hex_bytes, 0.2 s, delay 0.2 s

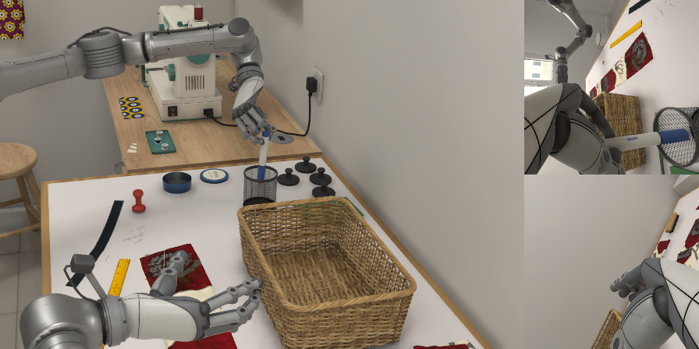R -45 556 802, 47 -5 88, 87 16 -46, 104, tips 9 -10 133, 25 112 135, 7 113 135, -11 113 131. L 32 636 1450, 59 73 -35, 51 0 86, 3, tips 18 -38 122, 19 -66 123, 7 -49 68, -11 -47 60. Camera 820, 2 45 89, 100 -4 0

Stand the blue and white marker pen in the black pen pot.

8008008018008008000008008008008008008008008008008008008008867F99008018BC805FFF80B7E47FB8028237F5800800800800800800
